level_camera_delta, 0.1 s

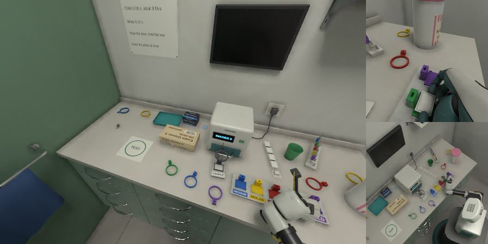R 469 643 263, 16 85 50, 95 1 -32, 22, tips 17 21 107, 17 72 108, 6 44 67, -10 41 59, -21 40 54. Base. Camera 669, 0 64 77, 100 0 0

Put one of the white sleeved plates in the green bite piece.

R502506502500499490485t500502499i501496499m500500500r500500501l500499501 B500500500
